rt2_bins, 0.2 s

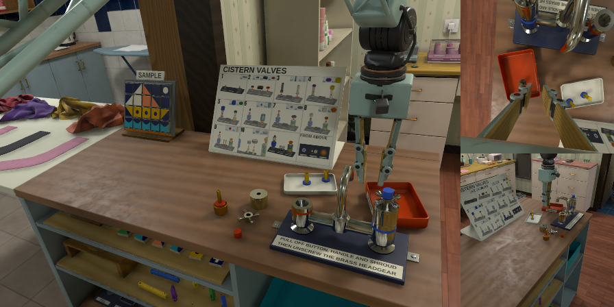R 928 -266 934, 0 0 -100, 0 100 0, 31. Camera 141 -331 1399, 77 45 -46, 46 -88 -10

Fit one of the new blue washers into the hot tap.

0 131 164 127 128 128 128 211
